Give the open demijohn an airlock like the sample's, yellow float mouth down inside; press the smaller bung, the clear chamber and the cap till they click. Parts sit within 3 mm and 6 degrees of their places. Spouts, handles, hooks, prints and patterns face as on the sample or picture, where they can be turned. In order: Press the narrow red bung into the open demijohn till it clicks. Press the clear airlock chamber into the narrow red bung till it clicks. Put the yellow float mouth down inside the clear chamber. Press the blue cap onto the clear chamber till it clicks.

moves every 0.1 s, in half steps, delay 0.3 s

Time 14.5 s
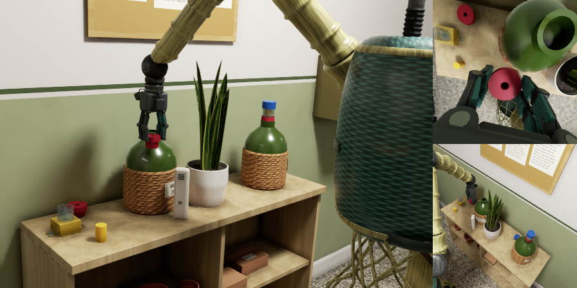C513 R454586642500600500581500559053e528446594

R488458581e501500545
R489478564e494506538
R492494544
R496512522
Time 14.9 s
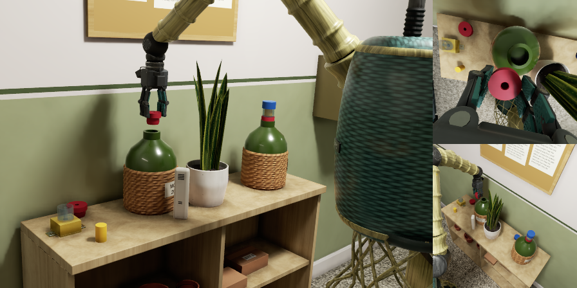C513 R452570657500600500581500559053e533442601

R499520508
R499516502
hold
hold
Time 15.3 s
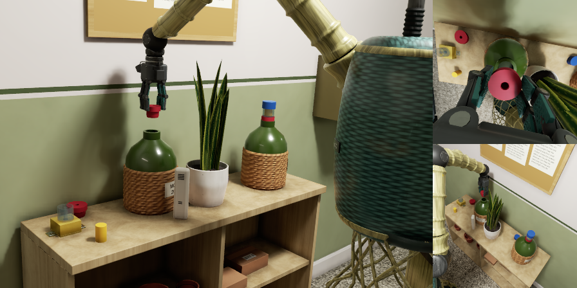C513 R450568668500600500581500559053e531443608

hold
hold
hold
R499498497
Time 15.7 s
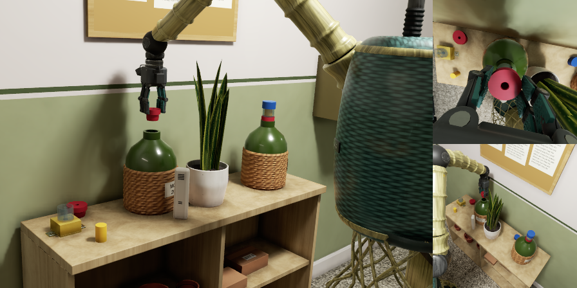C513 R450571668500600500581500559053e530444608

hold
R501498498
hold
hold
R500510500
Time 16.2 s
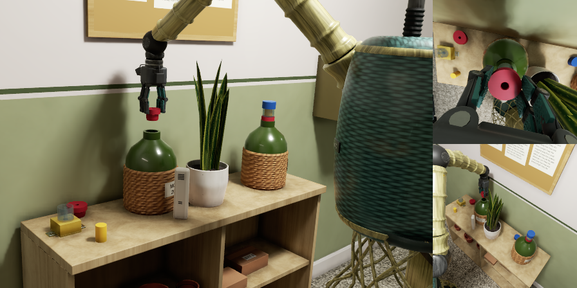C513 R450570668500600500581500559053e530444608

R500520500
R500530500
R500534500
R501530498
R501524498
